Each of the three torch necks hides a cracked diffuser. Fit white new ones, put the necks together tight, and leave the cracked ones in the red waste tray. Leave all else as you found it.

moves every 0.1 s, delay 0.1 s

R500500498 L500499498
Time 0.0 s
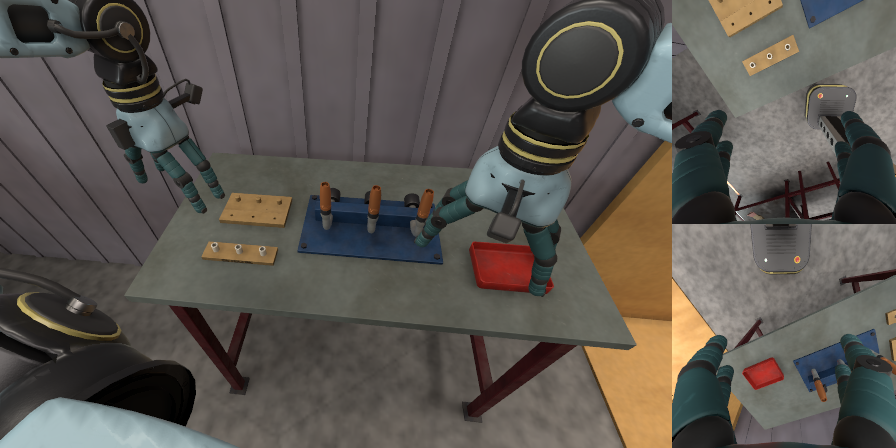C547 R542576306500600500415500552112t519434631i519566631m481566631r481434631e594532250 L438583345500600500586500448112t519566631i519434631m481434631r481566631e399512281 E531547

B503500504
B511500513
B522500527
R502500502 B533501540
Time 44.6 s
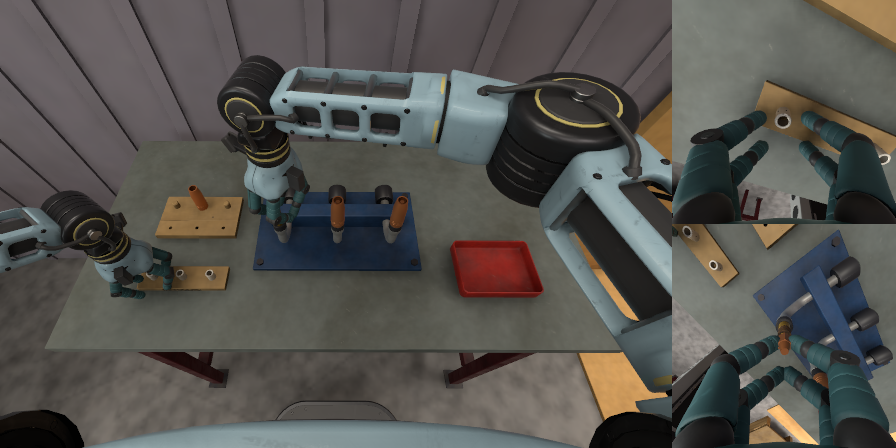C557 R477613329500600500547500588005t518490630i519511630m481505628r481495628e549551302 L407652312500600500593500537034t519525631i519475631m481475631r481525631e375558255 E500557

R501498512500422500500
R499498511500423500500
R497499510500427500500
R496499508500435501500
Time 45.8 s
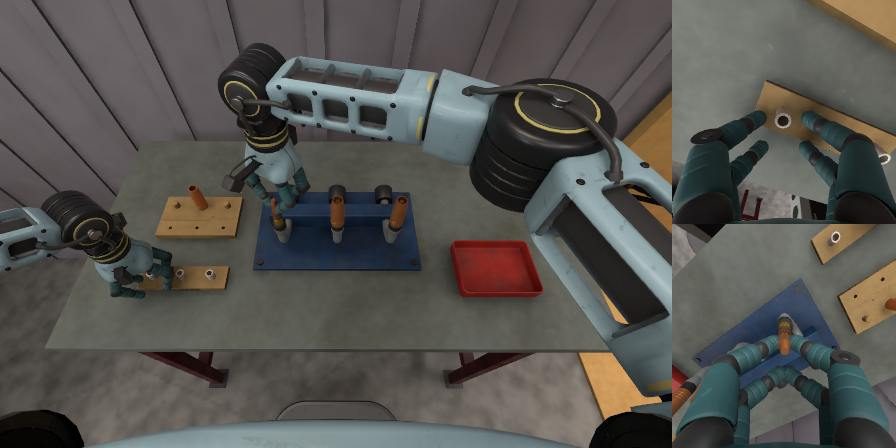C557 R476613335500600500417500556005t518490630i519511630m481505628r481495628e545552301 L407652313500600500593500537034t519525631i519475631m481475631r481525631e375558255 E500557

R504499498500516500500t500499500i500501500m500501500r500499500 Lt500494500i500506500m500506499r500494499
R505499496500532500500t500497500i500503500m500503500r500497500 Lt500492497i500513496m500514495r500486495
R507499493500550500500t500496500i500505500m500505500r500496500 Lt500497500i500504500m500504500r500496500
R507499490500563500500 Lt500492497i500513495m500514495r500486495
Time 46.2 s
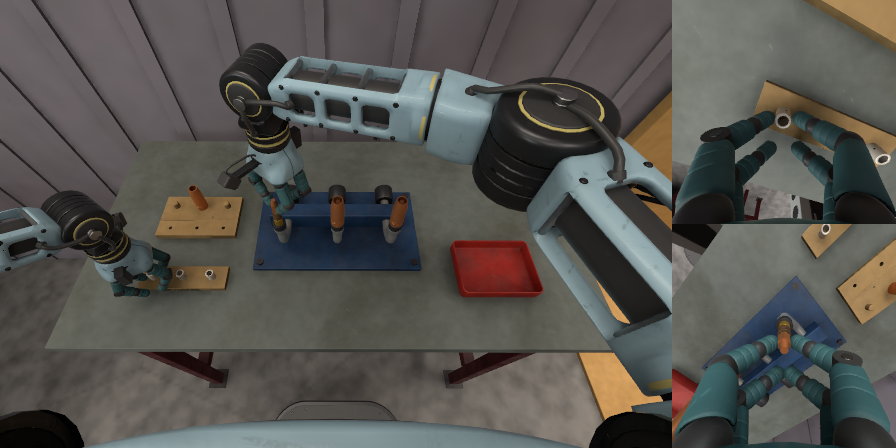C557 R476613335500600500430500571011t518487631i519514631m481508628r481493628e545552301 L407652313500600500593500537014t519515629i519485630m481487629r481513629e375558255 E500557

R505499487500572500500t500498500i500502500 Lt500482492i500527486m500526486r500474486
R503499486500576500500t500498500i500501500m500504501r500496501 Lt500473483i500540470m500537471r500463471
R501499486500578500500t500498500m500505502r500494502 Lt500475485i500536474m500530477r500471477
R499499487500578500500i500501500m500506502r500494502 Lt500476487i500536475m500528479r500472479
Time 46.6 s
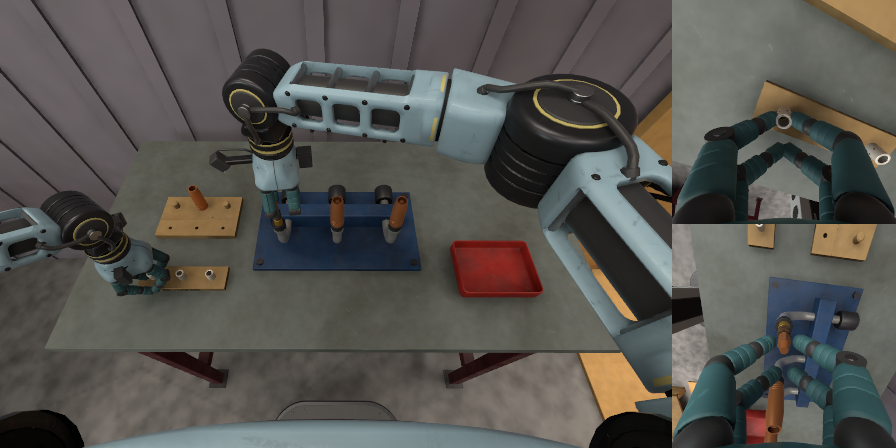C557 R477613331500600500499500600017t518484631i519517631m481512628r481489629e548552302 L407652313500600500593500537008t519512628i519488629m481495627r481505627e375558255 E500557

R497499488500578500500m500505502r500495502 Lt500477488i500536476m500528480r500473480
R494499489500578500500t500499500
R492500491500578500500r500498501
R490500492500578500500
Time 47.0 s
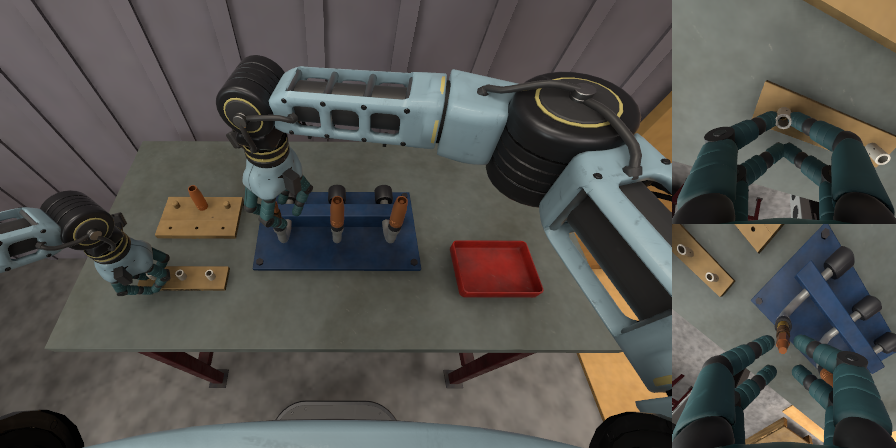C557 R476613328500600500574500567019t518483631i519518631m481517631r481484631e549551302 L407652313500600500593500537008t519512629i519488629m481495627r481505627e375558255 E500557

R489500495500578500500r500499500 Lt500478489i500534477m500526481r500474482
R489499497500578500500r500499500
R489499500500578500500 Lt500479489i500533478m500525482r500475483
R490499502500578500500 Lt500480490i500532480m500525484r500476484
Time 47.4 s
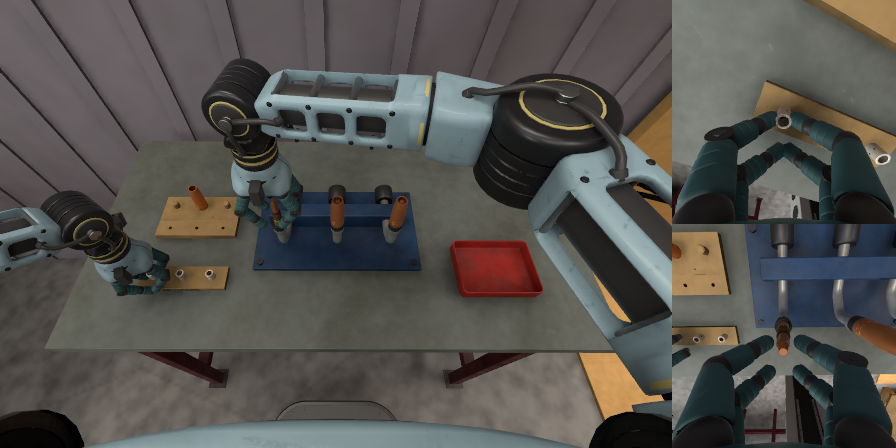C557 R472613327500600500599500488019t518482631i519518631m481517631r481483631e545551301 L407652313500600500593500537008t519512629i519488629m481495627r481505627e375558255 E500557

R491499505500578500500 Li500531481m500524485r500477485
R492499507500578500500 Lt500481491m500523485
R494499509500578500500 Lt500482491i500530482m500522485r500478486
R496500510501578500500 Lt500482492i500529483m500521486r500479487
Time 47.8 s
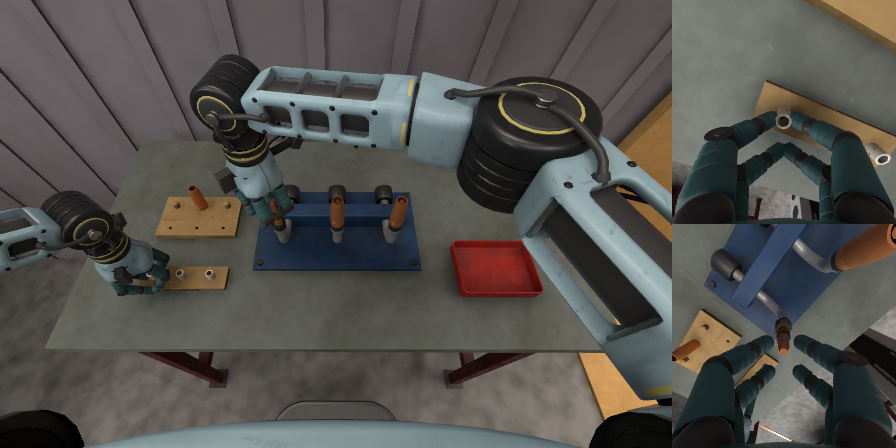C557 R469613329500600499557499418019t518482631i519518631m481517631r481482631e541551300 L407652313500600500593500537008t519512629i519488629m481495627r481505627e375558255 E500557

R500500511501578500500 Lt500483492i500528484m500521487
R502500511501578500500 Lm500520487r500480488
R505499511500579500500 Li500527485m500519488
R507499509500578500500 Lt500484492r500481488
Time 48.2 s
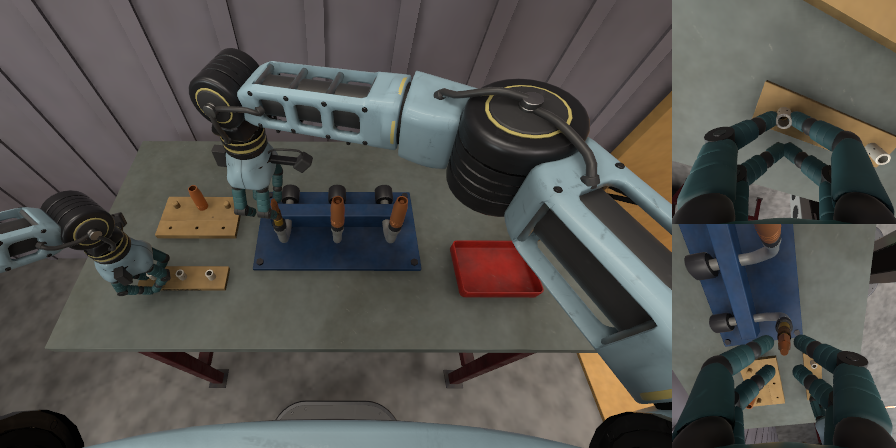C557 R469613332500600500475500403019t518482631i519518631m481517631r481482631e538551299 L407652313500600500593500537008t519512629i519488629m481495627r481505627e375558255 E500557

R508499508500574500500 Lt500484493i500526486m500518489r500481489
R509499506500565500500
R507499503500546500500
R505499501500526500500
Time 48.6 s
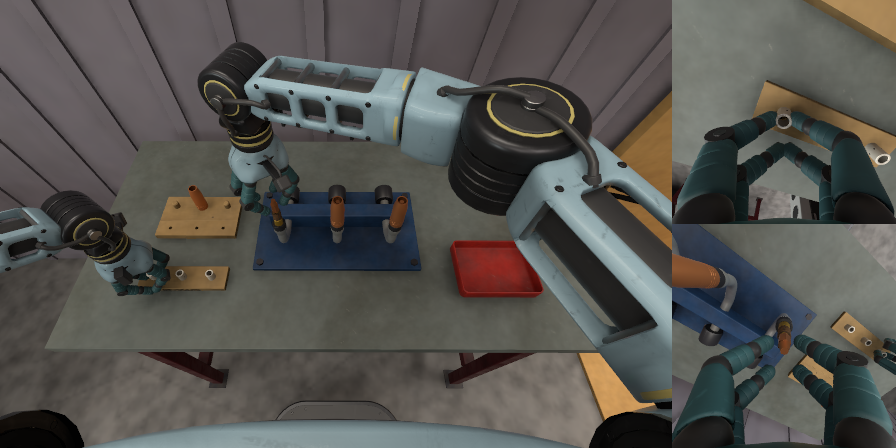C557 R471613335500600500414500449019t518482631i519518631m481517631r481482631e538551299 L407652313500600500593500537008t519512629i519487630m481495627r481505627e375558255 E500557

Lt500485494i500525487m500517490r500482490
Lr500483490
Li500524487
Lt500486494i500523488m500516491r500484491
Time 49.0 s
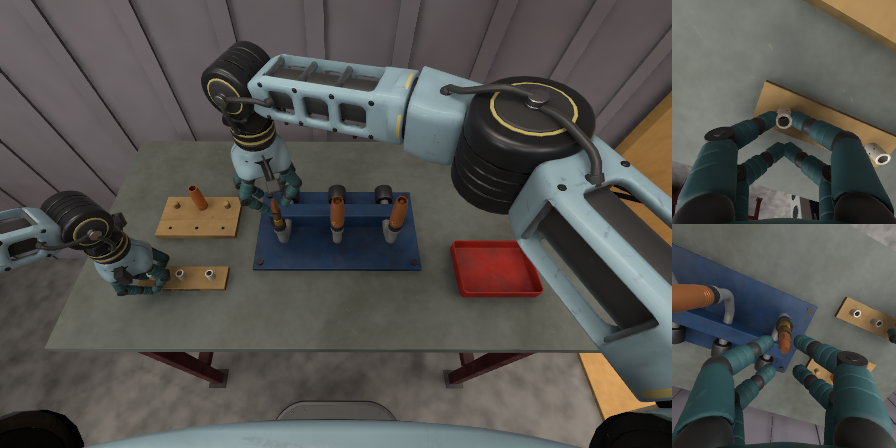C557 R471613336500600500407500462019t518482631i519518631m481517631r481482631e539551299 L407652313500600500593500537009t519512630i519487630m481495627r481506627e375558255 E500557

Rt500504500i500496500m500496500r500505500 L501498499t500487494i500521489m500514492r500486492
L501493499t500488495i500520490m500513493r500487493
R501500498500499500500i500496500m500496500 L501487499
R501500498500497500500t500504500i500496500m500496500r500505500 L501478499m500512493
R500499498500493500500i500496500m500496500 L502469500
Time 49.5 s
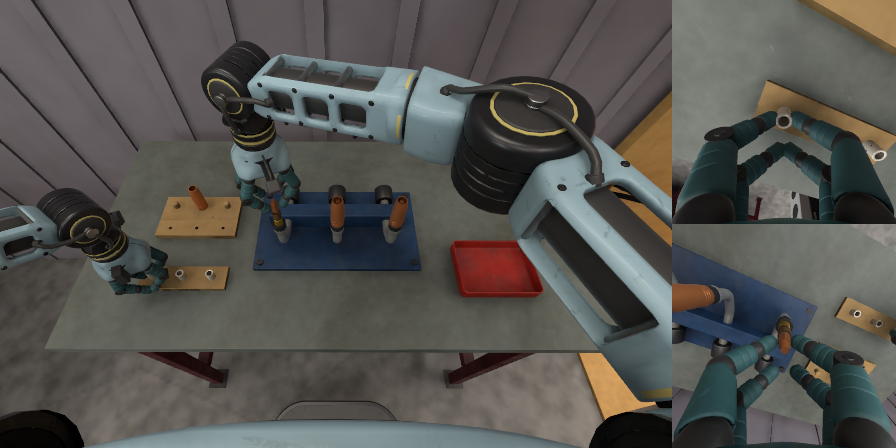C557 R471613335500600500408500462012t518486631i519514631m481514631r481487631e539551299 L407649312500600500593500537009t519512630i519487630m481495628r481506627e375557254 E500557

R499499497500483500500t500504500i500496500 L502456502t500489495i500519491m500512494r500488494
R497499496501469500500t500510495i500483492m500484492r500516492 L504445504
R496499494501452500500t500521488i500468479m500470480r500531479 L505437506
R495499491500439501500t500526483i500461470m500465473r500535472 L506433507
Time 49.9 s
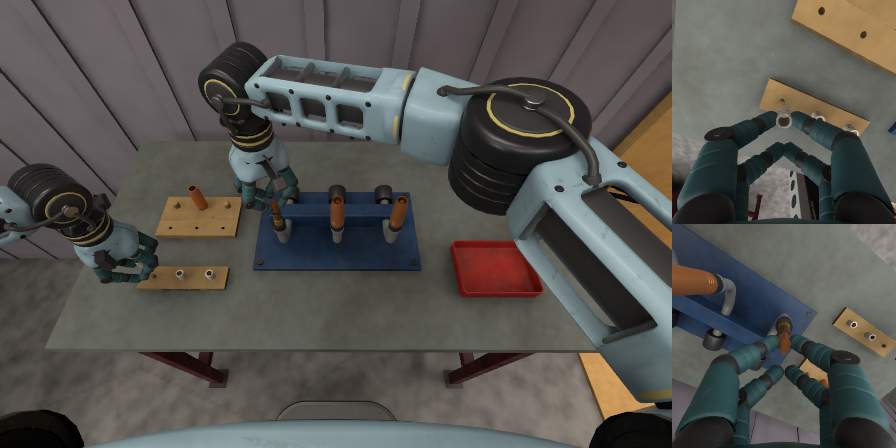C557 R470613335500600500418500443007t518489630i519512631m481506629r481494629e538551299 L408636314500600501593500537009t519513630i519487630m481495628r481506628e373555250 E500557

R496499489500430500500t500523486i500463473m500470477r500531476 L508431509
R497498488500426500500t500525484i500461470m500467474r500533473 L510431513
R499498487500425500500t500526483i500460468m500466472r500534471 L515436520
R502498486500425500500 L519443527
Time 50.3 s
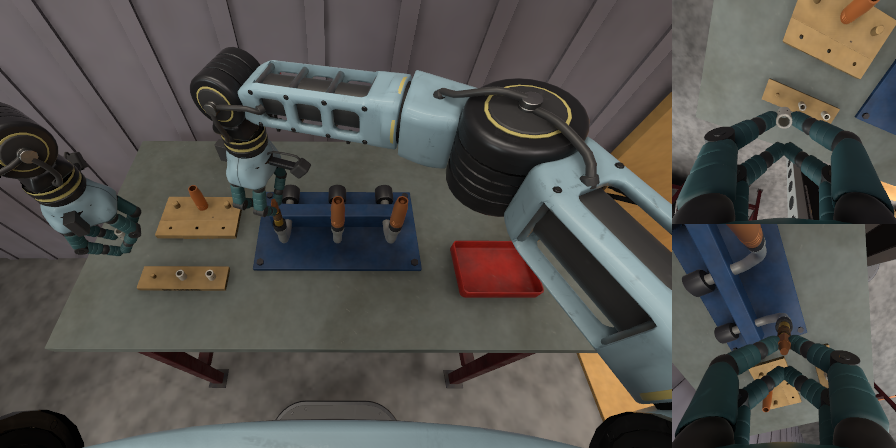C557 R469613332500600500478500402005t518490629i519511630m481505628r481495628e538551299 L410615317500600501593500537009t519513630i519487630m481495628r481506628e373552249 E500557

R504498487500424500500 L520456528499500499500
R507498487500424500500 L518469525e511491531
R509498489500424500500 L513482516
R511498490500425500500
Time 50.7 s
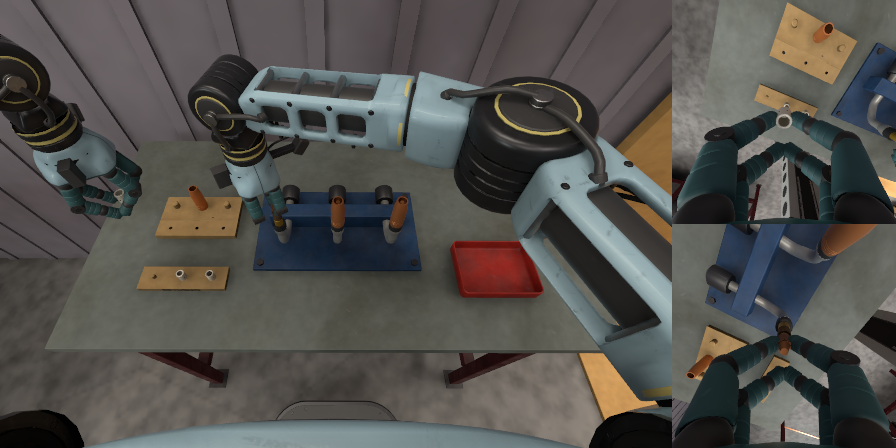C557 R469613328500600500557500418005t518490629i519511630m481505628r481495628e540551299 L415602325501600499593500537009t519513630i519487630m481495628r481506628e376550258 E500557

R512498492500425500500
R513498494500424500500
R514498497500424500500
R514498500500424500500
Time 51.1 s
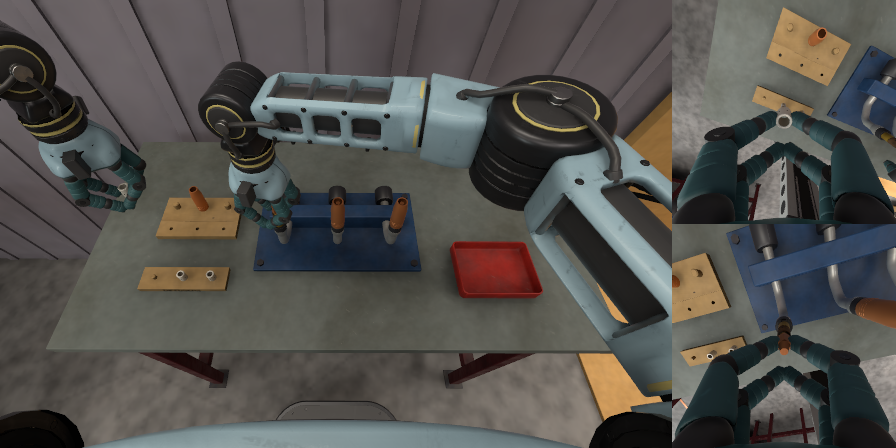C557 R472614326500600500599500486005t518490629i519511630m481505628r481495628e544551301 L416601327501600499593499537009t519513630i519487630m481495628r481506628e377549261 E500557

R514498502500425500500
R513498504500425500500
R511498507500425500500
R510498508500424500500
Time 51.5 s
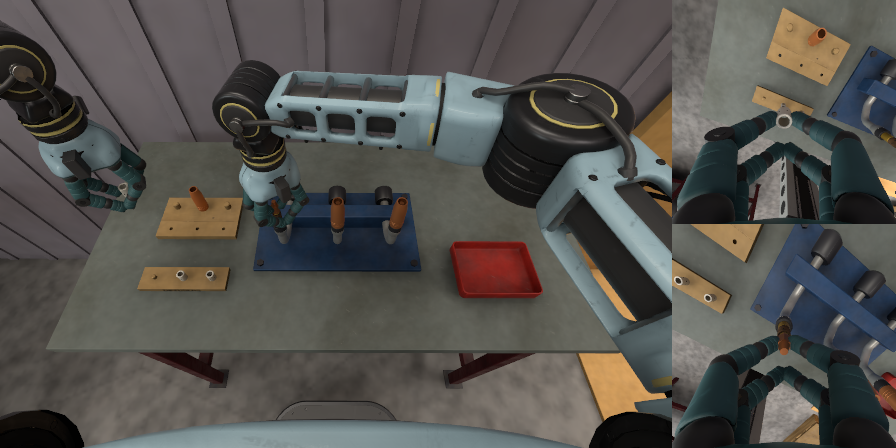C557 R476614327500600500578500563005t518490629i519511630m481505628r481495628e548551301 L416601327501600500593499537009t519513630i519487630m481495628r481506628e377549261 E500557

R507498510500424500500
R505498511500425500500
R503498510500429500500
R501498509500436501500
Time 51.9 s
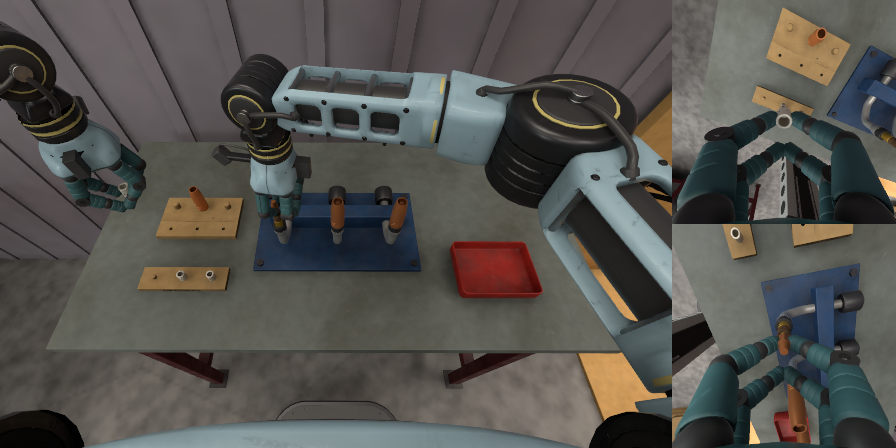C557 R477614331501600500507500600005t518490629i519511630m481505628r481495628e549552301 L416601327501600500593499537009t519513630i519487630m481495628r481506628e377549261 E500557

R501498506500455501500
Ri500460467
R501496501500490500500
R502493500
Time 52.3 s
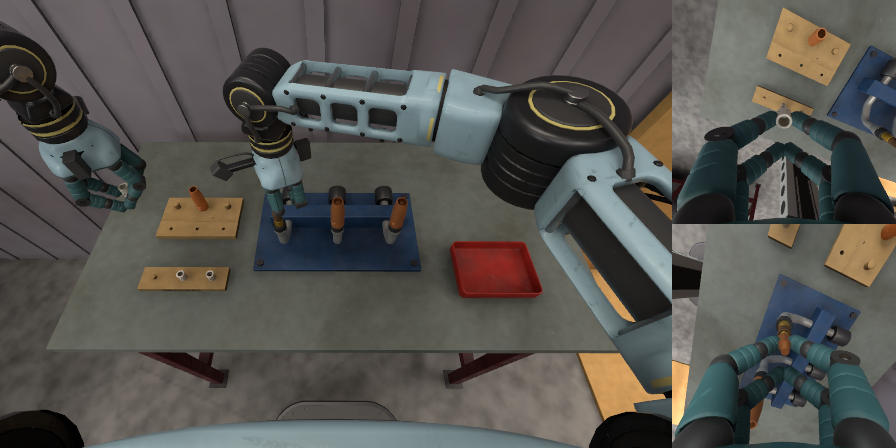C557 R477613333500600500460500592005t518490629i519511630m481505628r481495628e548552301 L416601327501600500593499537009t519513630i519487630m481495628r481506628e377549261 E500557

R502493499
hold
hold
hold
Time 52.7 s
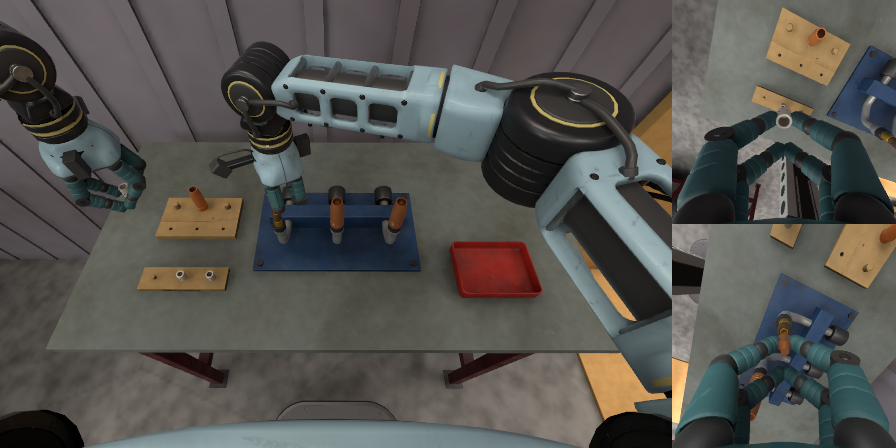C557 R477612333500600500459500591005t518490629i519511630m481505628r481495628e547551301 L416601327501600500593499537009t519513630i519487630m481495628r481506628e377549261 E500557

hold
hold
Rt501524486i500459466m500483490r500518489
Rm500514503r500487503
hold
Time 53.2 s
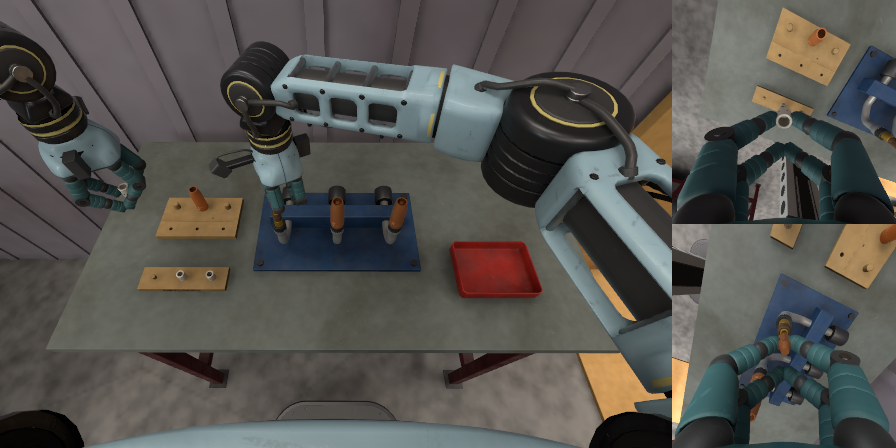C557 R477612333500600500459500591005t518490629i519511630m481505628r481495628e547551301 L416601327501600500593499537009t519513630i519487630m481495628r481506628e377549261 E500557

Rm500513502r500487502
Rm500513502r500487502
Rm500508501r500491501
hold
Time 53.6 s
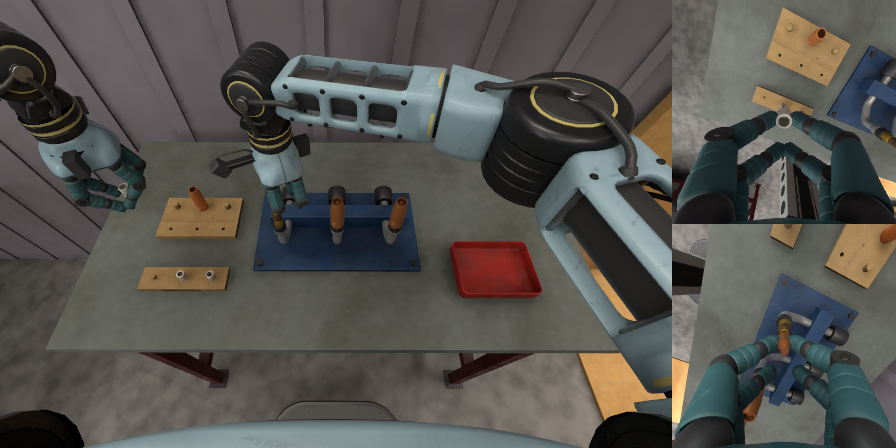C557 R477612333500600500459500591005t519490629i519511630m481518630r481482631e547551301 L416601327501600500593499537009t519513630i519487630m481495628r481506628e377549261 E500557

hold
hold
R496497497
R491494494500501500500
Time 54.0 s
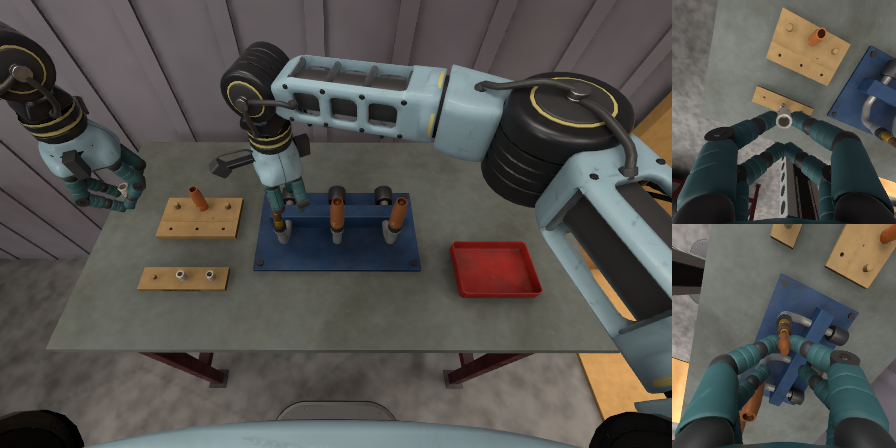C557 R477612333500600500459500591005t519490629i519511630m481523631r481477631e547551301 L416601327501600500593499537009t519513630i519487630m481495628r481506628e377549261 E500557

R482495490500502500500
R477500488500503500500
R478509489501503500500
R485517492
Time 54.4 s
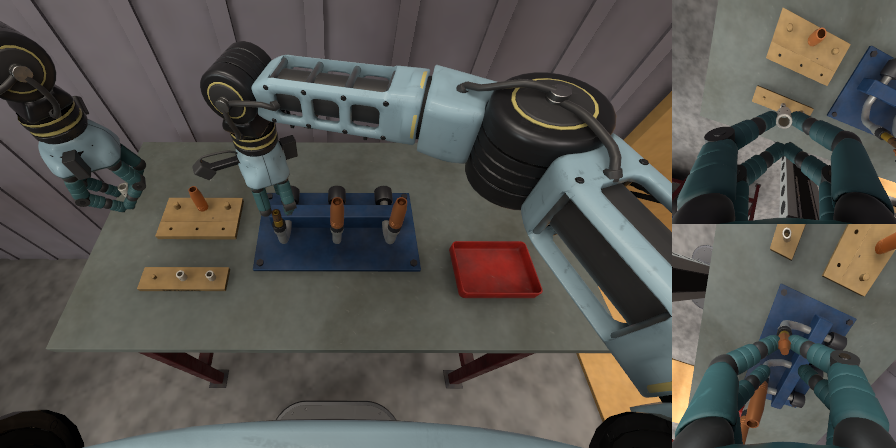C557 R472611331500600499461501592005t519490629i519511630m481523631r481477631e543551300 L416601327501600500593499537009t519513630i519487630m481495628r481506628e377549261 E500557

R493520495 Lt500488495m500513493r500487493
R498520497500501501500
R500514498
hold
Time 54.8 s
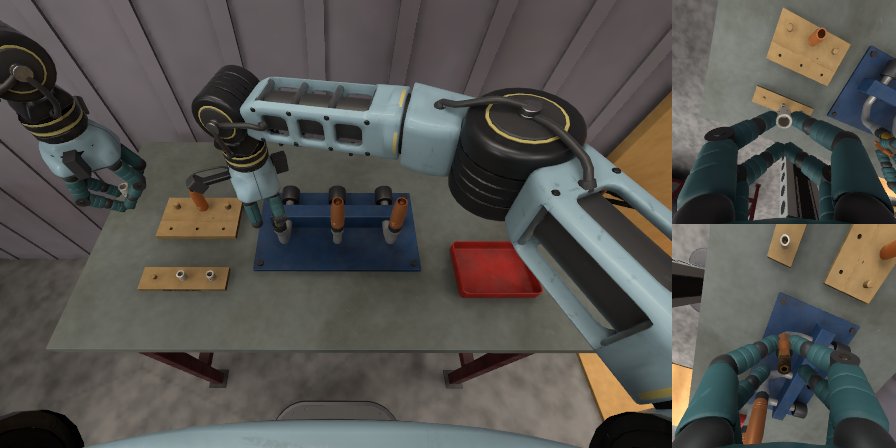C557 R469617329500600500463500593005t519490629i519511630m481523631r481477631e539554299 L416601327501600500593499537009t519513630i519487630m481495628r481506628e377549261 E500557

hold
hold
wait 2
Rm500490500r500511500
Rm500488499r500512499
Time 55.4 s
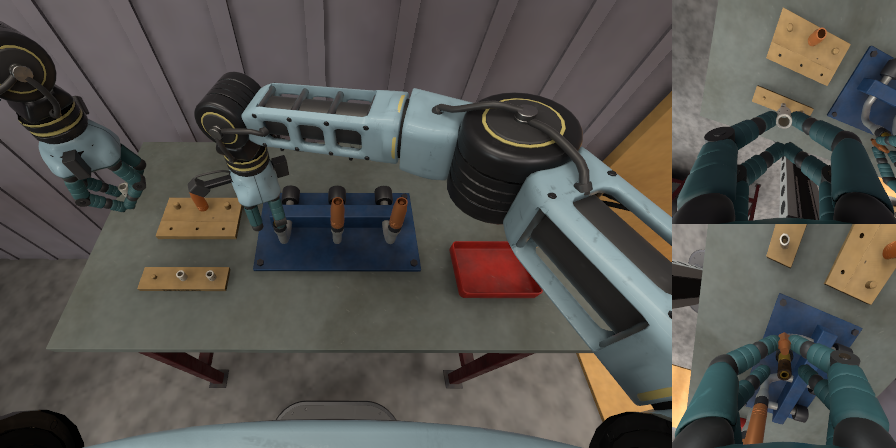C557 R468618329500600500463500593005t519490629i519511630m481523631r481477631e539555299 L416601327501600500593499537009t519513630i519487630m481495628r481506628e377549261 E500557

Rm500488499r500512499
Rm500488498r500512498
Rm500488498r500513497
Rm500487497
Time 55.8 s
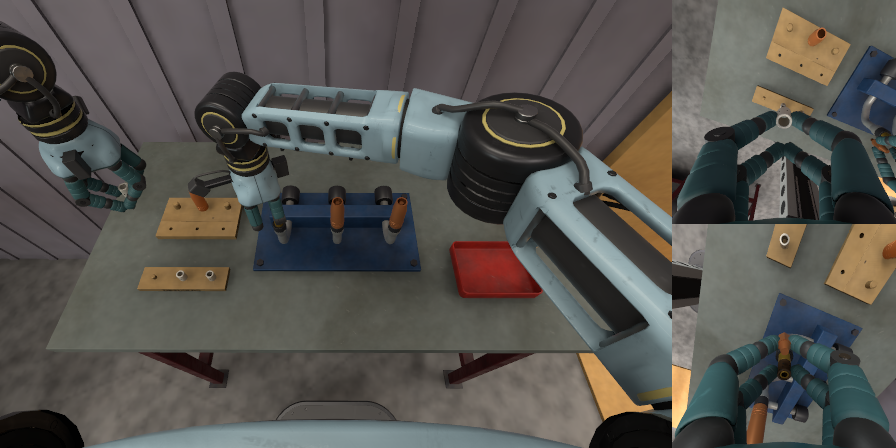C557 R468618329500600500463500593005t519490629i519511630m481514631r481486631e539555299 L416601327501600500593499537009t519513630i519487630m481495628r481506628e377549261 E500557

Rm500487496
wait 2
R502491499
R502481499
R502466499
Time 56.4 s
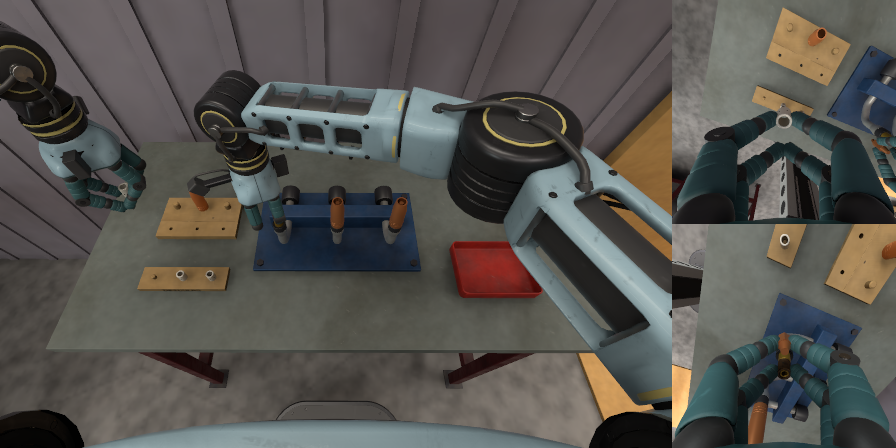C557 R468617329500600500463500593005t519490629i519511630m481513632r481487632e539554299 L416601327501600500593499537009t519513630i519487630m481495628r481506628e377549261 E500557

R504455499 L503499499
R518453499500501500500 L510499499500499500500
R535457499500503500500 L521499499500498500500
R554471500500505500500 L539499499500497500500
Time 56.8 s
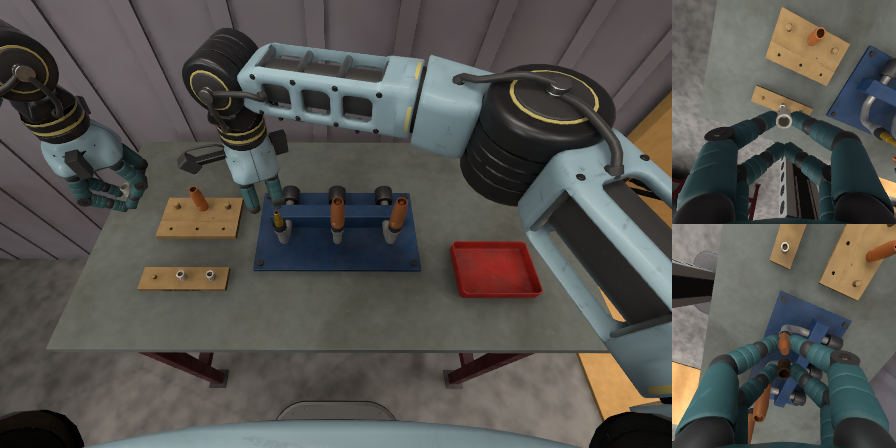C557 R471604329500600500463500593005t519490629i519511630m481513632r481487632e541549300 L417601327501600500593499538009t519513630i519487630m481495628r481506628e377549262 E500557

R567484500500507500500 L554499499501496500500
R574494500499508500500 L565499499501495500500
R576498500499508499500 L569499499500494500500
R576499499499508499500 L571499499500494500500
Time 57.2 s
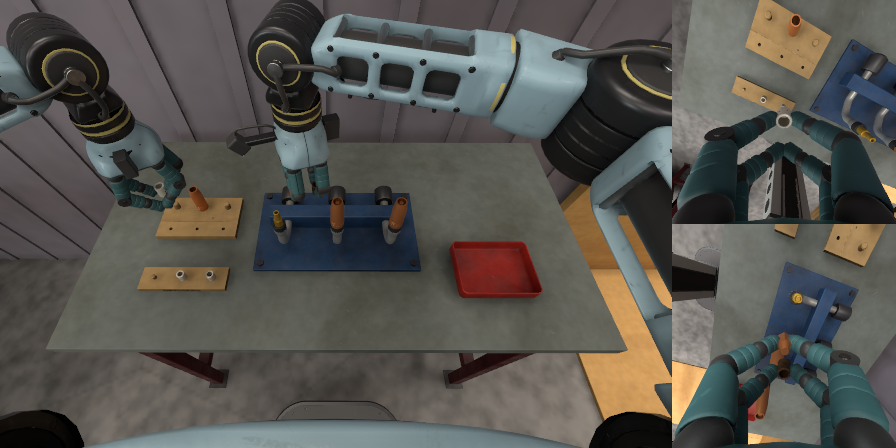C557 R490599330499600501470499595005t519490629i519511630m481513632r481487632e560545302 L433601327501600500591499542009t519513630i519487630m481495628r481506628e380549269 E500557

R576499499499507499500 L571499499500494500500e534494543
R576500499499507499500 L571499499500494500500e539492543
R577500499499508499500 L571500498500494499500
R577500499499508499500 L568503498500494499500
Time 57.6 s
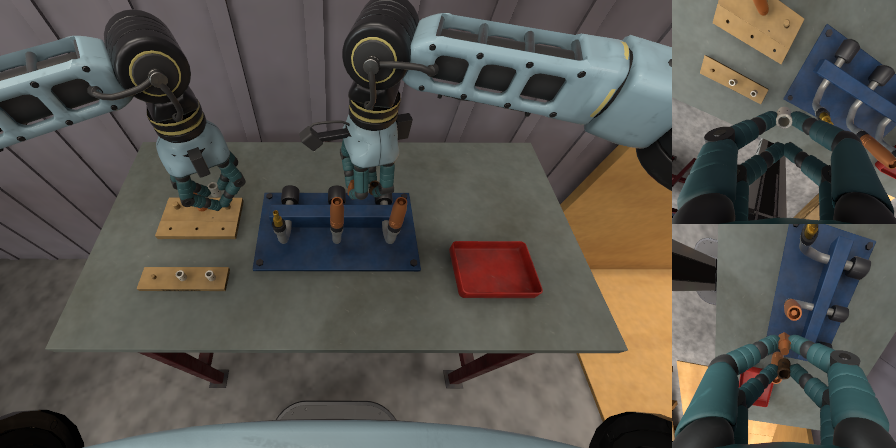C557 R513599330499600501477499597005t519490629i519511630m481513632r481487632e581545298 L455601327500600500588500548009t519513630i519487630m481495628r481506628e390548282 E500557

R576501499499508499500 L562509498501495499500
R575506498499508500500 L546519499
R574512496499508501500 L528527499501498499500
R570522493499509503500 L512530499
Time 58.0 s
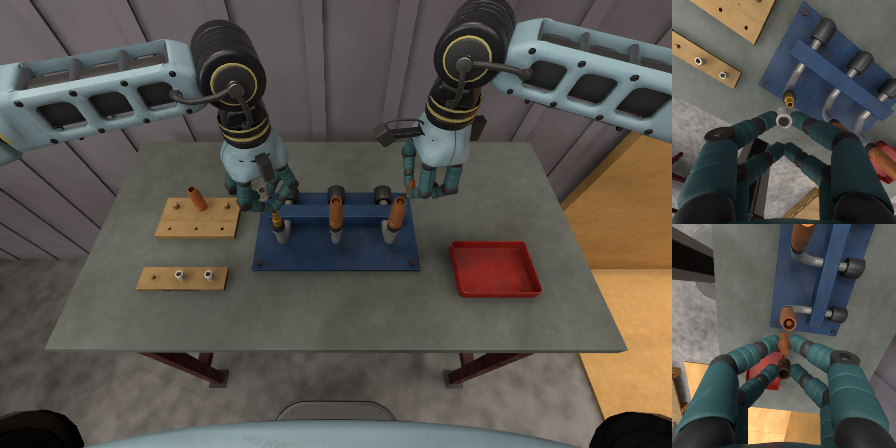C557 R536599329499600500486500599005t519490629i519511630m481513632r481487632e599546288 L473604327500600500585500552009t519513630i519487630m481495628r481506628e403548293 E500557

R566531491499510504500 L503528499
R562538489499510506500 L500519498
R560542488499510506500
R560543487500510507500
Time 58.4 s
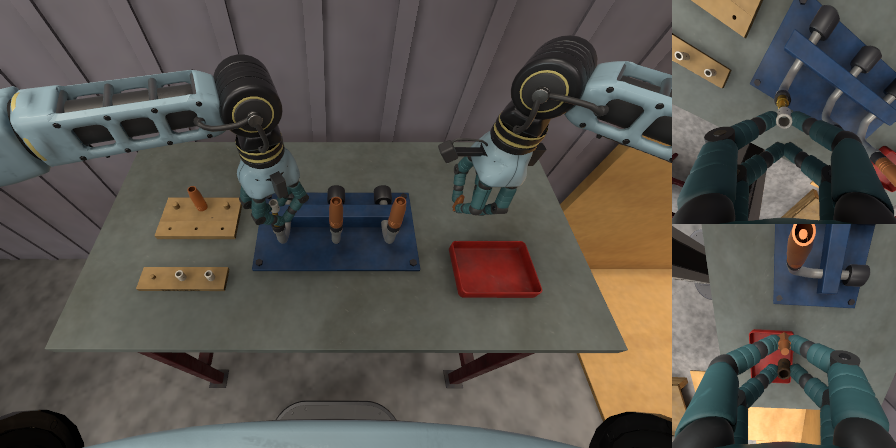C557 R557609327493600500496500600005t519490629i519511630m481513632r481487632e613551274 L475612327501600500585499553009t519513630i519487630m481495628r481506628e405552294 E500557

R560543486500510507500
R560543486501510507500 L499500499
R558544486501510507500
R553546488501509506500
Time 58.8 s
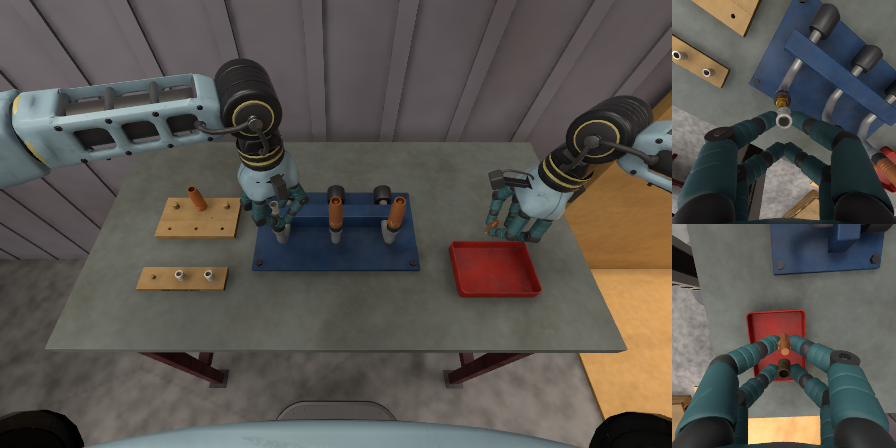C557 R576623323485599501507500600005t519490629i519511630m481513632r481487632e621554259 L475613327501600500585499553009t519513630i519487630m481495628r481506628e405552295 E500557

R544546490501507505500
R530543493501505503500
R516537495
R506525497
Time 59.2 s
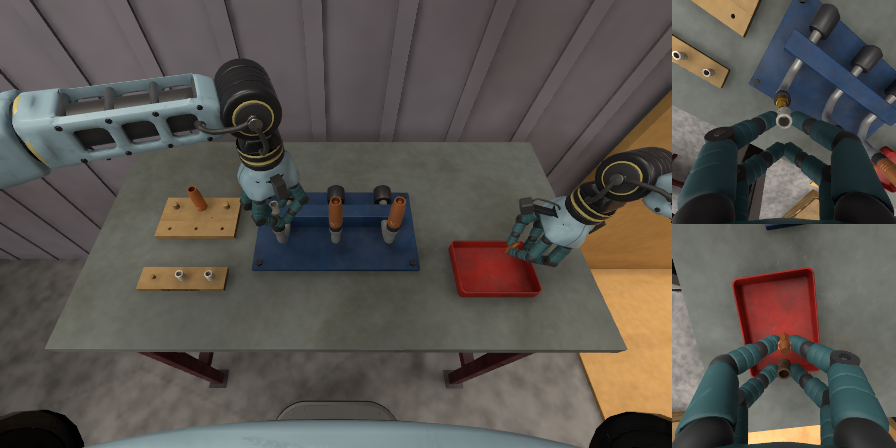C557 R589637321479598503514500599005t519490629i519511630m481513632r481487632e623556251 L475613327501600500585499553009t519513630i519487630m481495628r481506628e405552295 E500557

hold
hold
hold
hold
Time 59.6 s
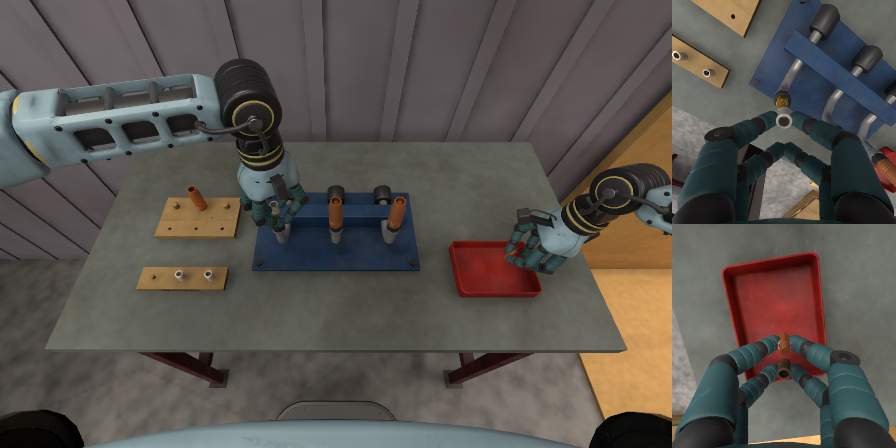C557 R590642320479598503515500599005t519490629i519511630m481513632r481487632e623558251 L475613327501600500585499553009t519513630i519487630m481495628r481506628e405552294 E500557

hold
hold
R498499500 L498500499
R496498500 L497501499
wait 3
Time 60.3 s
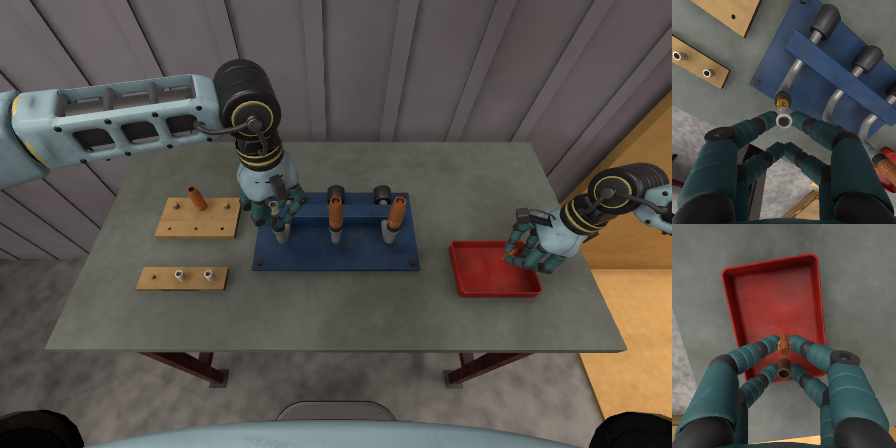C557 R590642320479598503515500599005t519490629i519511630m481513632r481487632e623558252 L475613327501600500585499553009t519513630i519487630m481495628r481506628e405552294 E500557

hold
R499506499 L498500499500502500500
R499513499 L497501499500504500500
R499521499 L497502499500510500500
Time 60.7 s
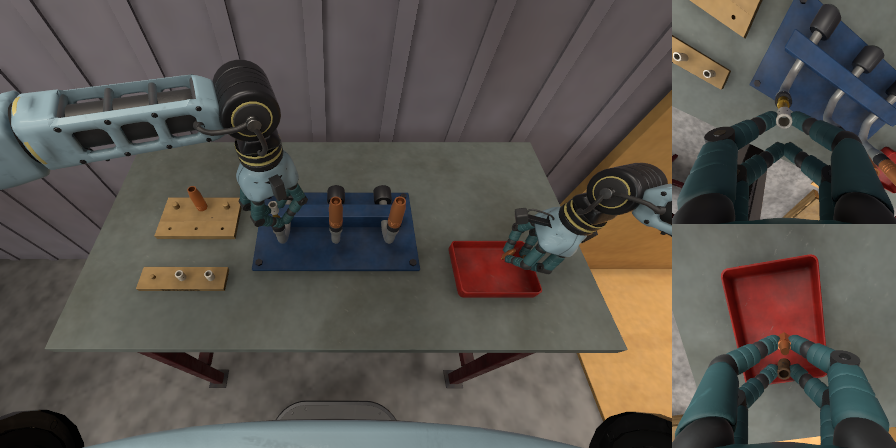C557 R589643321479598503515500599005t519490629i519511630m481513632r481487632e623558252 L474613327501600500585499552009t519513630i519487630m481495628r481506628e405552294 E500557

R499524499 L496503498500516500500
R499522499 L496503498500520500500
R499517499 L495503497500523500500
L495503498500524500500
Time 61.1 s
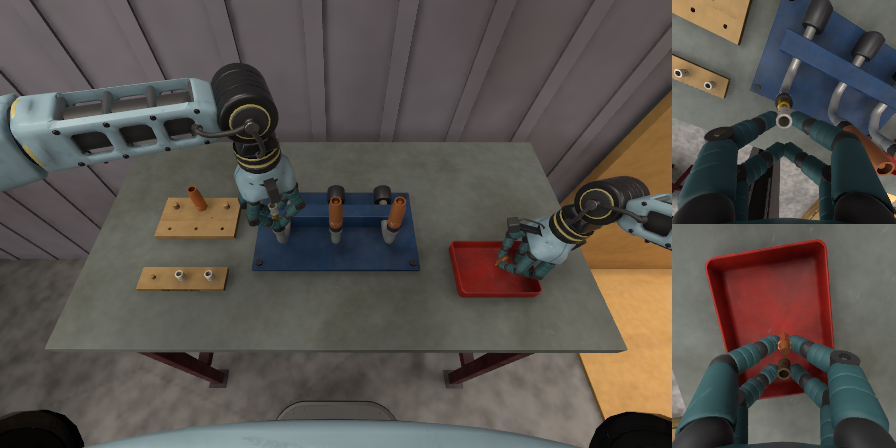C557 R589650321479598503515500599005t519490629i519511630m481513632r481487632e622560254 L473614327501600500593499537009t519513630i519487630m481495628r481506628e404553294 E500557

L496503498500522500500
L497502498500516500500
hold
hold
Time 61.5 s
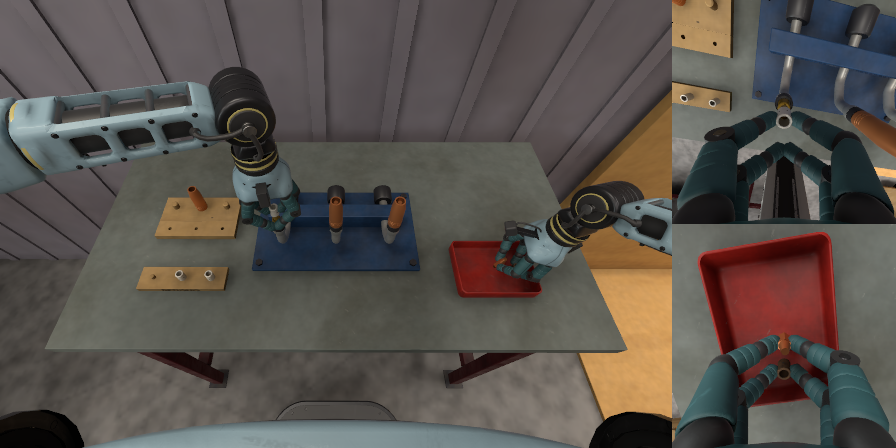C557 R589652321479598503515500599005t519490629i519511630m481513632r481487632e622561255 L473615326501600500599499516009t519513630i519487630m481495628r481506628e403553294 E500557

R500500499
hold
hold
hold
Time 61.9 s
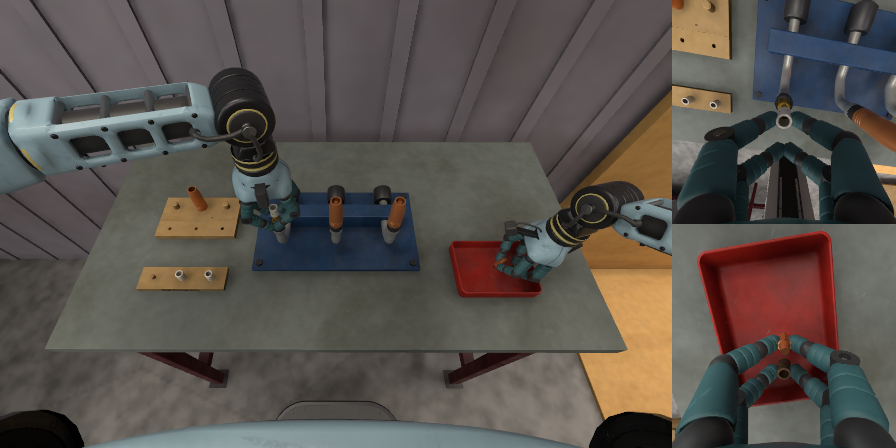C557 R589652321480598503515500599005t519490629i519511630m481513632r481487632e622561255 L473615326501600500599499514009t519513630i519487630m481495628r481506628e403553293 E500557

Rm500507500r500493500
Rm500510499r500490500
Rm500508498r500491499
Rm500510500r500491500
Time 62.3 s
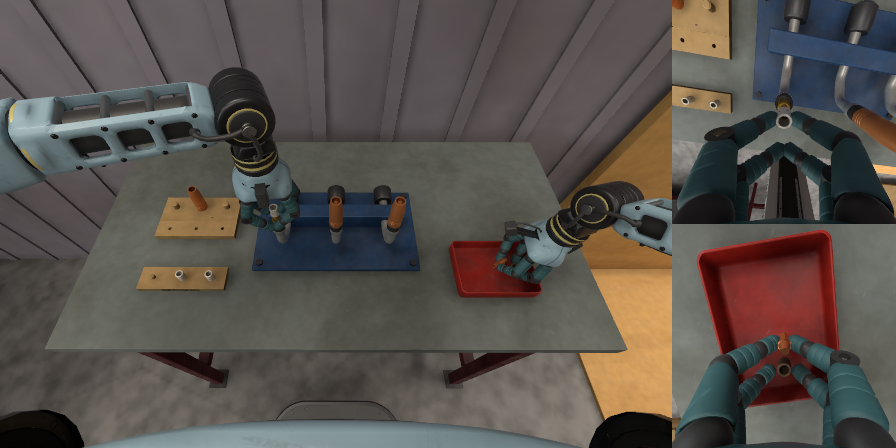C557 R589652321480598503515500599005t519490629i519511630m481518632r481481632e622561255 L472615326501600500599499514009t519513630i519487630m481495628r481506628e403553293 E500557

Rm500503501r500498500
Rm500501501r500501501
Rm500498501
hold
R499499499
hold
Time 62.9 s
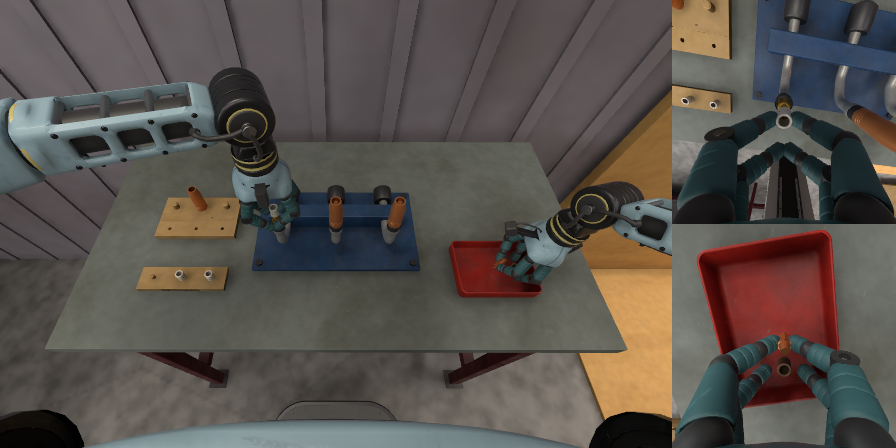C557 R589652321479598503515500599005t519490629i519511630m481522633r481479633e622561255 L472615326501600500599499514009t519513630i519487630m481495628r481506628e403553293 E500557

hold
R499490499 L499503499
R499479499 L499507499
R497462500 L499510499
R494449501500500499500 L499510499
R485441503499500498500 L499508499
